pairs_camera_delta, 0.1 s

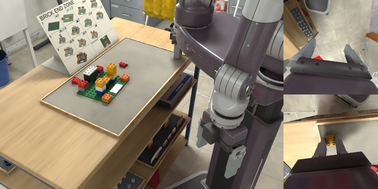R 185 -208 1547, -1 78 62, -42 56 -71, 31. L 179 149 733, -1 78 62, 49 55 -68, 94. Base. Camera 832, 1 -78 -62

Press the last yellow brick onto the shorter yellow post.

R: position x=-12 y=-14 z=-23 rotation rx=+0.1 ry=+0.0 rz=+0.0 grip=-10 | L: position x=+0 y=+0 z=+0
